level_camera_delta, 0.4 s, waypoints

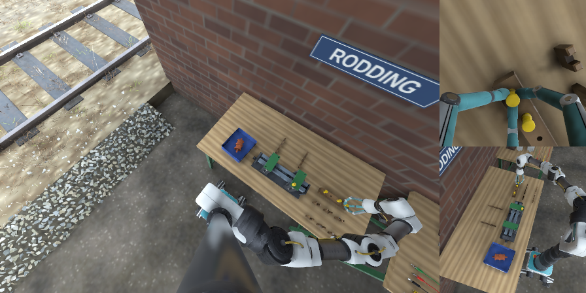R 852 1073 -12, -6 100 1, -99 -6 13, 9, tips 0 -12 199, 9 5 200, -9 5 201. Base. Camera 1120, -1 93 36, 100 1 0

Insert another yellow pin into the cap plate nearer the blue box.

R500482499500500500491t500509497i483492493m517492492 B500500500
